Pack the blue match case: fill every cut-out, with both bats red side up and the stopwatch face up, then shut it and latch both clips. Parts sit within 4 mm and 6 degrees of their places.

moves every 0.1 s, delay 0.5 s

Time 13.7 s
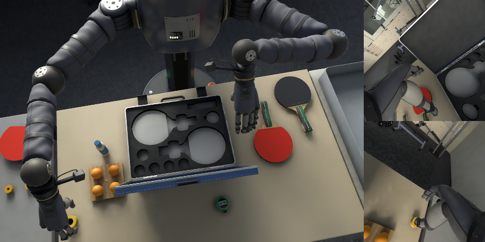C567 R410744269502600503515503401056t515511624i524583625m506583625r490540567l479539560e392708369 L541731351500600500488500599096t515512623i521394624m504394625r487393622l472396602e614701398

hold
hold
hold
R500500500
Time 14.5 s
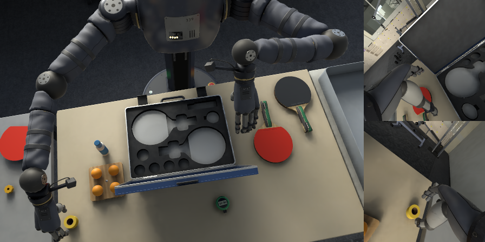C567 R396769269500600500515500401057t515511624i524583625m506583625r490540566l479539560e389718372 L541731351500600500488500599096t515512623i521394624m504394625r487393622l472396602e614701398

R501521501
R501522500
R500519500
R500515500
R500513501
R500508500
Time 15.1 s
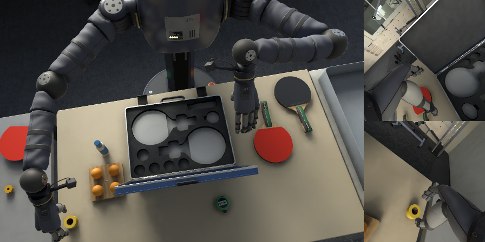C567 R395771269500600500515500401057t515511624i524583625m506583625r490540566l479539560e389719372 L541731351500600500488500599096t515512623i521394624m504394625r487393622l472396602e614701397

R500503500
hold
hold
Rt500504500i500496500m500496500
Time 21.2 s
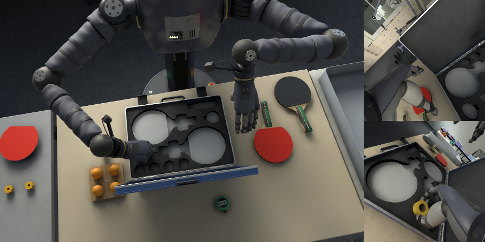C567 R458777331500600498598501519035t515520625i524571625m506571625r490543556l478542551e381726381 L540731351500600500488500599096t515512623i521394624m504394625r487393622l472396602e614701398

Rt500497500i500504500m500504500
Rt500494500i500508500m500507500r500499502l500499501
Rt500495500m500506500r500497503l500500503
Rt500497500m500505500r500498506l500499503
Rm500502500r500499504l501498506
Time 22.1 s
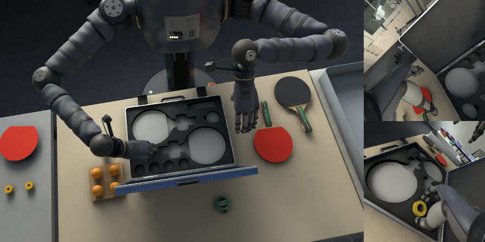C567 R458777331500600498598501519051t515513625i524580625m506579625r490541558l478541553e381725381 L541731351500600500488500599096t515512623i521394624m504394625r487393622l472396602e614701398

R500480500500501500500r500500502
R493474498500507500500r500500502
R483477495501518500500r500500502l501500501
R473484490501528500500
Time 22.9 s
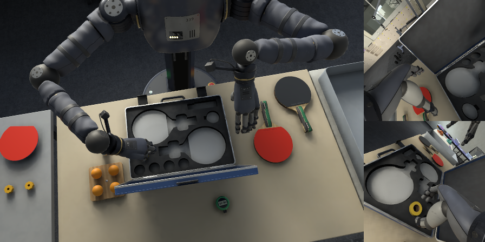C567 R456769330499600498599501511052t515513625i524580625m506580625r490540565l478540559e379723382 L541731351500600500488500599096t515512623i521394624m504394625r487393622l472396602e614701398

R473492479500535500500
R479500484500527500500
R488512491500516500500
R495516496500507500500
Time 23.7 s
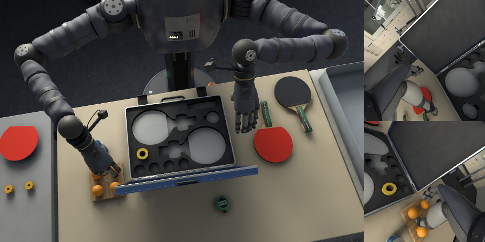C567 R431764316500600500565500424052t515513625i524580625m506580625r490540566l479539560e367716397 L541731351500600500488500599096t515512623i521394624m504394625r487393622l472396602e614701398

hold
hold
hold
R500511500t500502500i500499500m500499500
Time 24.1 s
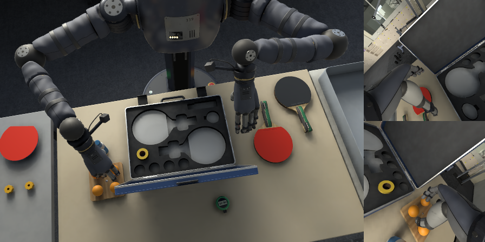C567 R430767316500600500563500422052t515513625i524580625m506580625r490540566l479539560e367717398 L541731351500600500488500599096t515512623i521394624m504394625r487393622l472396602e614701398

R500521500t500507500i500497500m500497500r500500499l500500499
R500524501t500502500i500499500m500499500r500500501l500499500
R500519501t500506499i500497499m500497499r500500499l500500499
R500516501t500499500i500499500m500499500r500500501l500500501
R500514500i500499500
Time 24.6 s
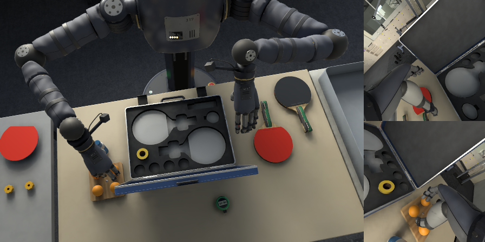C567 R430768316500600500562500422052t515513625i524580625m506580625r490540566l479539560e367717398 L541731351500600500488500599096t515512623i521394624m504394625r487393622l472396602e614701397

R500509500
hold
Rl500500499
hold
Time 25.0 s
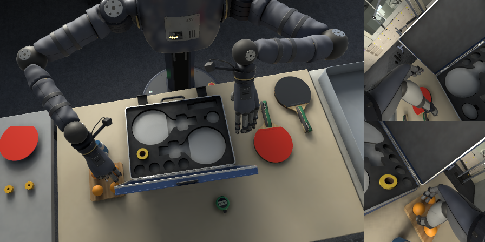C567 R430777316500600500563500422044t515519624i524578625m506577625r490540566l479539559e367719398 L540731351500600500488500599096t515512623i521394624m504394625r487393622l472396602e614701398

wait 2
Rt500505500i500492500m500492500
Ri500489500m500490500
Rt500505500i500495500m500495500
Rt500501500i500498500m500498500
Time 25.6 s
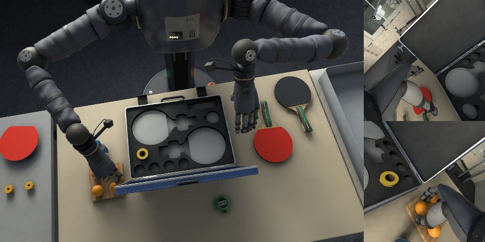C567 R430780316500600500563500422046t515517625i524577625m506577625r490540566l478539559e367720397 L541731351500600500488500599096t515512623i521394624m504394625r487393622l472396602e614701398

Rt500506499r500500498
Rr500500497l501500498
R500492501t500506499i499497499m500497499
R501479501r500500497l501500497
R510469502498500501500
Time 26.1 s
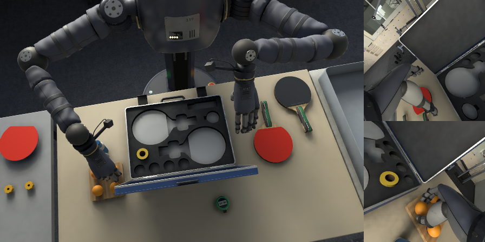C567 R430780316500600500563500422036t515520625i524571626m506570625r490540566l478539559e367720397 L541731351500600500488500599096t515512623i521394624m504394625r487393622l472396602e614701398

R523467506495501503500t501505499r500501498
R540471509492502504500r500501498l500501499
R555480512490504505500e514499477
R564488512491507504500
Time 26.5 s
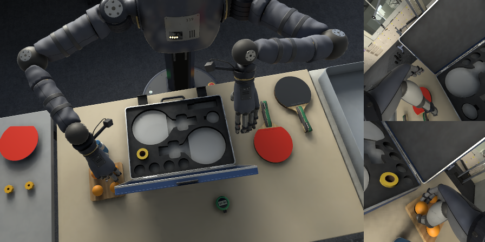C567 R430778316500600500563500422034t515521624i524570625m506570625r490540564l479539558e367720398 L540731351500600500488500599096t515512623i521394624m504394625r487393622l472396602e614701398

R566492510494511501500
R566497506498515498500
R566500503501519495500
R564502501504522493500e560513457
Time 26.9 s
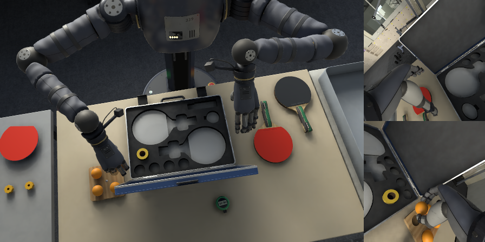C567 R442765319496600491561496421033t515522624i523570625m506570625r490541561l479540555e368718395 L540731351500600500488500599096t515512623i521394624m504394625r487393622l472396602e614701397

R562504501505522492500e562510464
R550509501504518494500
R532519501502511496500
R514525501501505497500
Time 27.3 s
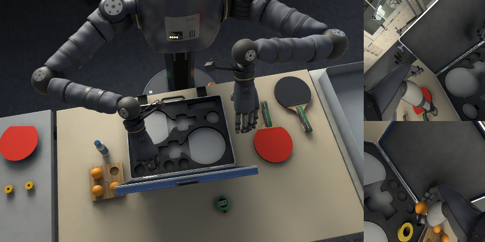C567 R470762322493599486546490412033t515522624i523570625m506570625r490541561l479540555e382722378 L540731351500600500488500599096t515512623i521394624m504394625r487393622l472396602e614701397

R504524501
R500519500
R500514500t499504500
R500509500
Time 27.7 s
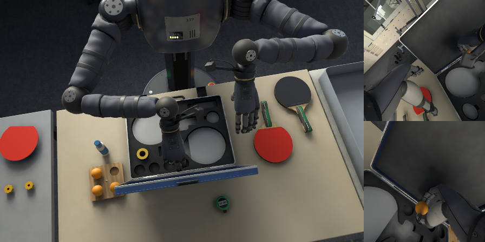C567 R494765323499600493518493402033t515522624i523570625m506570625r490541561l479540555e408727363 L541731351500600500488500599096t515512623i521394624m504394625r487393622l472396602e614701397

R500504500
hold
hold
hold
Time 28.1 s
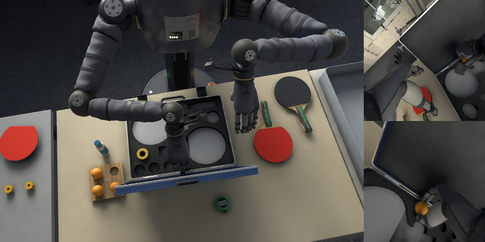C567 R496775323501600493515493401033t515522624i523570625m506570625r490541561l479540555e412733363 L540731351500600500488500599096t515512623i521394624m504394625r487393622l472396602e614701397

R500499501t500502500i500499500m500499500
R499496501t501500500i500499500m500499500
R498484502500501500500t500499500i500502500m500502500
R495473502500502500500t500497500i500503500m500503500e497485496
R481470501500505500500t500496500i500505500m500505500e486483500
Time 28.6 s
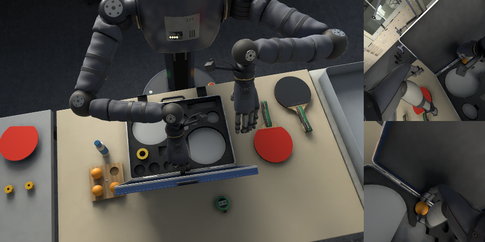C567 R496777323501600493515493401033t514522625i523570625m506570625r490541561l479540555e412734364 L540731351500600500488500599096t515512623i521394624m504394625r487393622l472396602e614701398

R463474500501510500500t500495500i500505500m500506500r500500501l500500501e475485506
R446483497502515500500r500500502l500500502e464490514
R435491495502517500500t500499499i500502500e460493520
R431496494502519500500i500501500r500500502l500500502e458493524
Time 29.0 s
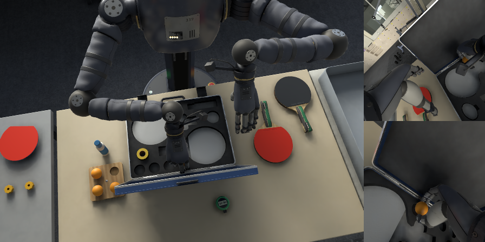C567 R496772323501600493515493401035t515520625i523571625m506571625r490541561l479540555e411733363 L540731351500600500488500599096t515512623i521394624m504394625r487393622l472396602e614701398

R432497494502519500500r500500502e460492526
R433496493502519500500e464492527
R432497492502519500500r500500502l500499501e467491528
R432498489502519500500
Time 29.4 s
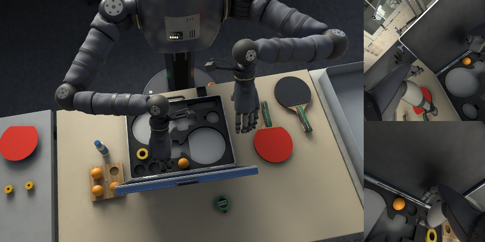C567 R478763323500600495498495400046t514516625i523576625m506577625r490541562l479540556e402727366 L541731351500600500488500599096t515512623i521394624m504394625r487393622l472396602e614701398

R433500487502518500500r500499501
R439502486501517500500r500499501l501500501
R447505487501515501500
R465513491501510501500
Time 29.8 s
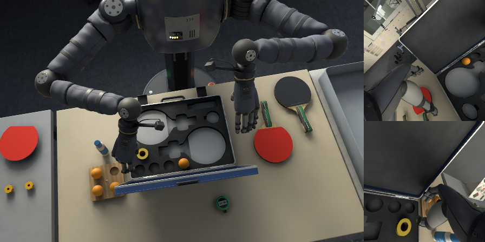C567 R449761320500600497470497405046t514516624i523577625m506577625r490541564l478540558e384724377 L541731351500600500488500599096t515512623i521394624m504394625r487393622l472396602e614701398

R483519495500505500500
R495514498
hold
hold
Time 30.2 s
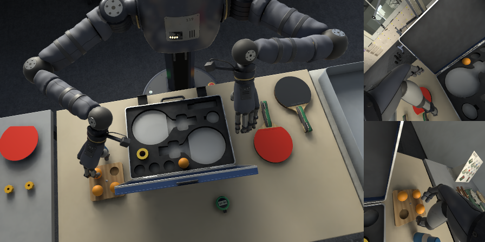C567 R421762315500600500446500416046t514516624i523577625m506577625r490540566l479539559e374721388 L540731351500600500488500599096t515512623i521394624m504394625r487393622l472396602e614701398

hold
R500500500
hold
hold
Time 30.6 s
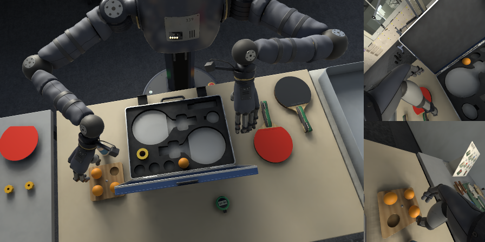C567 R414767313500600500441500419046t514516624i523577625m506577625r490540566l479539559e372722391 L540731351500600500488500599096t515512623i521394624m504394625r487393622l472396602e614701398

hold
R500511501
R500522501e501503500
R500524500
R500519500
R500517501
R500514501
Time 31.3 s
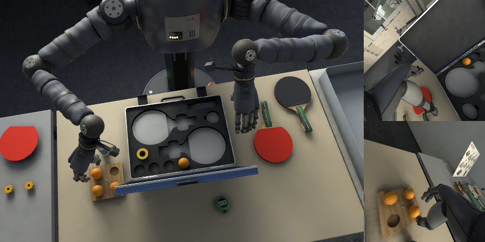C567 R414768313500600500441500419046t514516624i523577625m506577625r490540566l479539559e372722391 L541731351500600500488500599096t515512623i521394624m504394625r487393622l472396602e614701397

R500508500
hold
hold
hold
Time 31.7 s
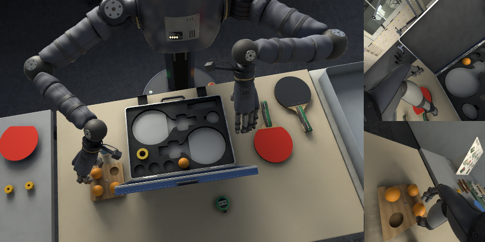C567 R414777313500600500441500419046t514516624i523577625m506577625r490540566l479539559e372724391 L540731351500600500488500599096t515512623i521394624m504394625r487393622l472396602e614701397

Rt501508500i500492500m500492500
Rt501502500i500499500m500499500
Rt501504500i500499500m500498500r500501498l500500498
Rt500498500i500496500m500495500r499500500l500499500
Ri500496500m500495500
Ri500496500m500495500r500500501l500500501
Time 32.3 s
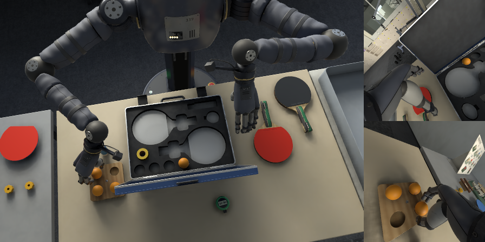C567 R414780313500600500441500419046t514516624i523577625m506577625r490540566l479539559e372726391 L541731351500600500488500599096t515512623i521394624m504394625r487393622l472396602e614701398

Rt500501500i500501500m500499500
Rt500506500i500499500r500500498l500501499
R501492501r500500497l500500498
R502479501i500498500m500498499l500500497
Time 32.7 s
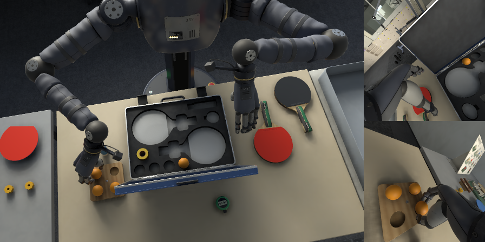C567 R414780313500600500441500419038t515520624i524573625m506573625r490540565l479539558e372725391 L541731351500600500488500599096t515512623i521394624m504394625r487393622l472396602e614701398

R511470506500494500500i500497500m500496499r500500497
R525471515499485500500r500501498l501501498
R540478523498477500500t500504499r500501498
R552489529498471500500t500505499
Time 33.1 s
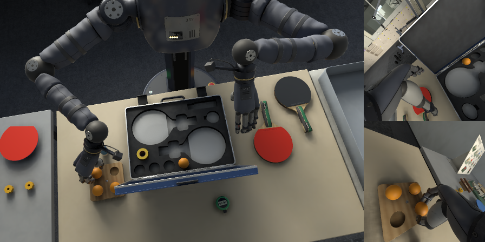C567 R414780313500600500441500419036t515519624i524571625m506570626r490540566l479539559e372725391 L541731351500600500488500599096t515512623i521394624m504394625r487393622l472396602e614701398

R560496528498470500500e504500494
R565497521498472500500e514504482
R567496509498477500500e525508470
R568496498498482500500e536510462
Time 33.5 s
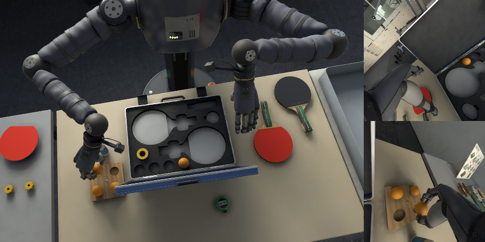C567 R419770316500600499449499414034t515520625i524570626m506569625r490540562l479540556e371723392 L541731351500600500488500599096t515512623i521394624m504394625r487393622l472396602e614701398

R566496490499487500500e545509459
R564496486499490501500e549508461
R553502487499493501500e543507470
R536513491499495500500e529509484
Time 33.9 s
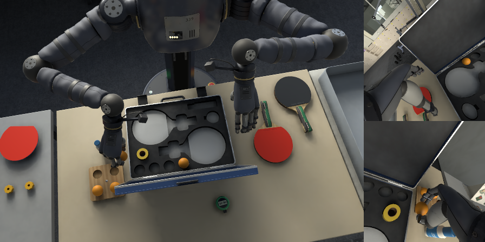C567 R444766327500600496489496401034t515521624i524569626m506569625r490541561l479540556e373723389 L540731351500600500488500599096t515512623i521394624m504394625r487393622l472396602e614701397

R519522495e514512495
R506524499e505512501
R500521500e500509503
R499516500
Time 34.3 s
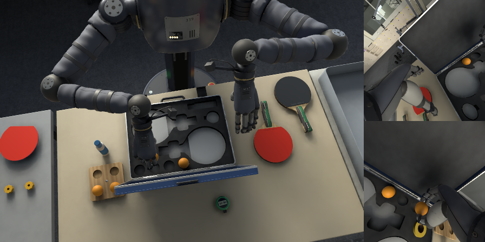C567 R472765323500600494510494401033t515521624i524569626m506569625r490541561l479540556e391727372 L541731351500600500488500599096t515512623i521394624m504394625r487393622l472396602e614701397

R500509500
hold
hold
R500500500
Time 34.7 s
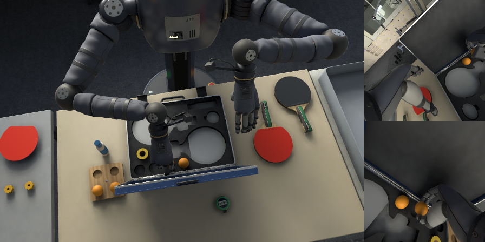C567 R483772321500600493515493401033t515521624i524569626m506569625r490541561l479540556e400731368 L541731351500600500488500599096t515512623i521394624m504394625r487393622l472396602e614701397

hold
Rt501502500m500499500
R500498501t500499500i500501500m500499500
R499491501t500498500i500502500m500502500
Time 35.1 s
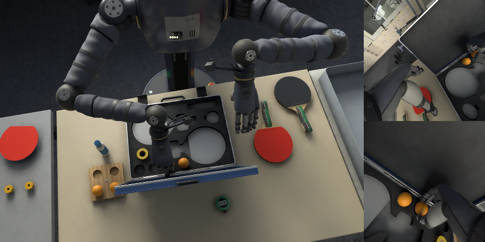C567 R483776321501600493515493401033t515521624i524569626m506569625r490541561l479540556e400733369 L541731351500600500488500599096t515512623i521394624m504394625r487393622l472396602e614701398

R498479502t500497500i500503500m500503500
R489472503500501500500t500496500i500504500m500505500
R474471502501502500500t500496500i500507500m500507500r500500501l500500501
R456477500501504500500t500498500r500500502l500500502
R442487499501505500500i500503500e457484528
R435494498502505500500r500500502l500500502
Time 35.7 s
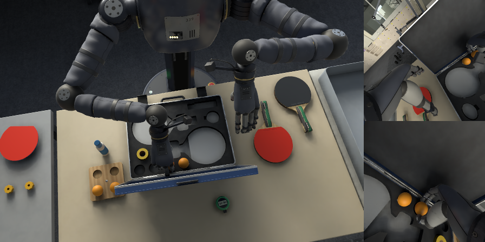C567 R483775321501600493515493401035t515520624i524570626m506569626r490541561l479540556e400733369 L541731351500600500488500599096t515512623i521394624m504394625r487393622l472396602e614701398

R433496498502505500500r500500502
R434497498502506500500
R434496497502506500500r500500502l500499501
R444497487502507500500r500499501
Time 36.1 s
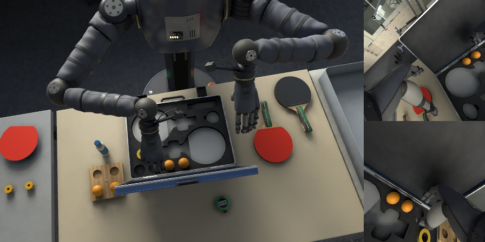C567 R472764322500600494512494401046t515516624i524577626m506576626r490541562l479540556e391727372 L541731351500600500488500599096t515512623i521394624m504394625r487393622l472396602e614701398

R462498471502508500500
R488501458502507500500e514500478
R513504454501506501500
R522510464501504501500
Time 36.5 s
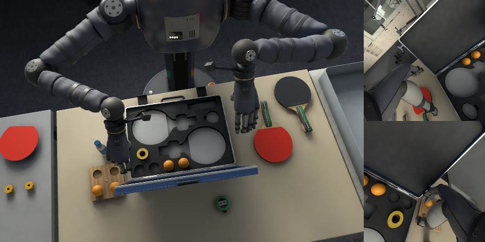C567 R444762321500600496504496400047t515516624i524577626m506577626r490541565l479540558e373721389 L540731351500600500488500599096t515512623i521394624m504394625r487393622l472396602e614701398

R516517480
R506517493499501500500
R501509499499501500500
hold
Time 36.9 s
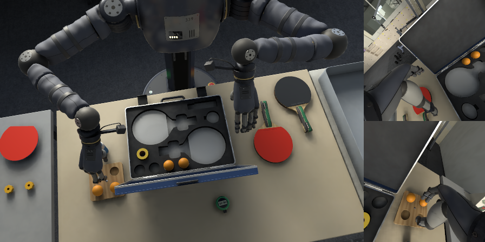C567 R427761310501600499493499400047t515516624i524577626m506577626r490540566l478539559e371719392 L540731351500600500488500599096t515512623i521394624m504394625r487393622l472396602e614701398

hold
hold
hold
hold
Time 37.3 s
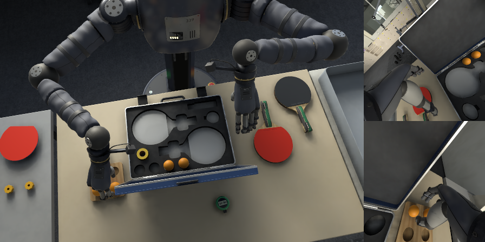C567 R433767300500600500489500401047t515516624i524577626m506577626r490540566l478539559e379723382 L541731351500600500488500599096t515512623i521394624m504394625r487393622l472396602e614701397

hold
hold
R500511500
R500522500
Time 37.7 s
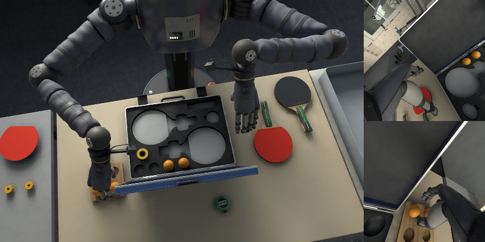C567 R433768300500600500489500401047t515516624i524577626m506577626r490540566l478539559e379723382 L541731351500600500488500599096t515512623i521394624m504394625r487393622l472396602e614701397

R500524500
R500519500
R500515500
R500514501
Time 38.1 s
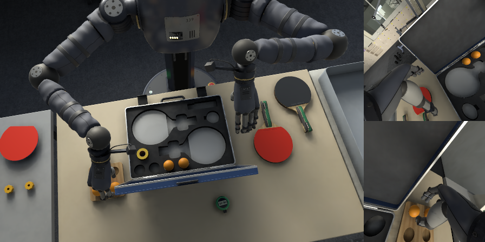C567 R433768300500600500489500401047t515516624i524577626m506577626r490540566l478539559e379723382 L541731351500600500488500599096t515512623i521394624m504394625r487393622l472396602e614702397

R500508501
hold
R500500500
hold
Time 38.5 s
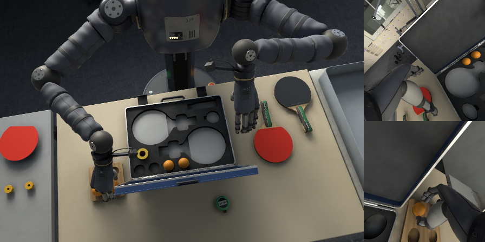C567 R433777300500600500489500401047t515516624i524577626m506577626r490540566l478539559e379726383 L540731351500600500488500599096t515512623i521394624m504394625r487393622l472396602e614702397

Rt500504500i500495500m500495500
Rt500511500i500494500m500494500
Ri500494500m500494500
Rt500504500i500494500m500494500
Rt500500499i500497499m500498499
Rt500503499i499497499m500498499r500501498l501500499
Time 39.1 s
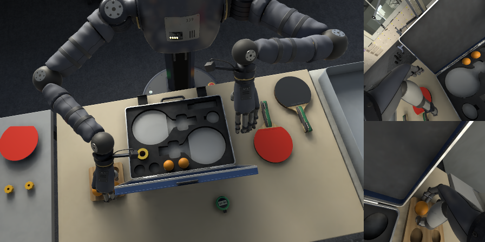C567 R433780300500600500489500401047t515516624i524577626m506577626r490540566l478539559e379728383 L541731351500600500488500599096t515512623i521394624m504394625r487393622l472396602e614702397

R500498500t501505499r500500497l501500498
R500486501t501506500i500498500m500498500l501500497
R502474503r500500497
R508468515499499503500
